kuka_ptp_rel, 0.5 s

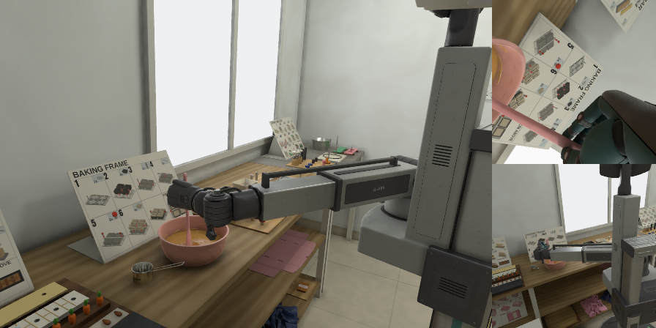R joints -69 88 207 -86 -79 7, 513 574 220, 67 -73 -12, 74 68 3, 4, tips 14 37 122, 24 55 121, 5 57 123, -8 28 66, -17 30 57. Torso joints 596. Base. Camera -259 1168 570, 65 -72 -25, -74 -68 4

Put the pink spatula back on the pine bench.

PTP_REL {A1 3.71, A2 0.06, A3 24.1, A4 0.08, A5 3.83, A6 -0.31}
GRIP(0.0)
